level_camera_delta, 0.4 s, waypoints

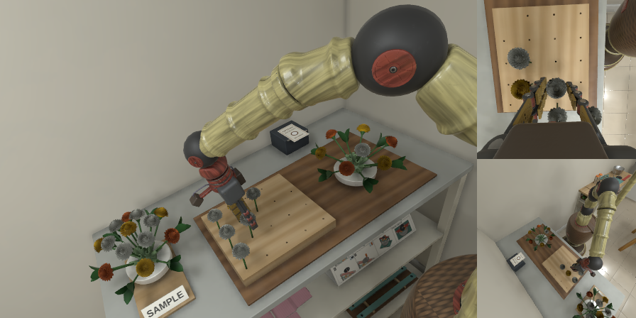R -106 629 577, 18 98 11, 50 0 -87, 44. Base. Camera 761, -12 59 80, 98 20 0

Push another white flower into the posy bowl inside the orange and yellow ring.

R502441501500500500490 B500500500
